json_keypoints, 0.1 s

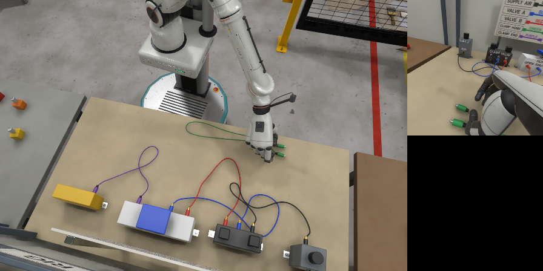R 411 617 851, -1 43 -90, 100 3 1, 13, tips 24 42 154, 24 91 156, 9 61 105, -14 57 94, -31 55 85. Base. Camera 892 495 1875, -40 -15 -90, -35 94 -1
{"arm": {"points": [411.6, 565.3, 959.5, 394.3, 616.5, 851.2, 427.0, 617.5, 851.4], "thumb": [24.3, 42.4, 154.4], "index": [24.4, 91.5, 156.3], "middle": [9.0, 61.4, 105.0], "ring": [-14.4, 56.8, 93.7], "little": [-30.6, 55.0, 84.9]}, "base": [0.0, 0.0, 0.000]}

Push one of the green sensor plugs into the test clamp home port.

{"arm": {"points": [416.4, 586.0, 949.4, 398.5, 636.9, 840.9, 431.4, 638.2, 841.1], "thumb": [24.0, 41.9, 155.3], "index": [24.4, 90.9, 156.1], "middle": [9.1, 61.6, 105.9], "ring": [-14.5, 56.7, 93.6], "little": [-30.2, 55.1, 85.0]}, "base": [-0.1, 0.0, 0.000]}
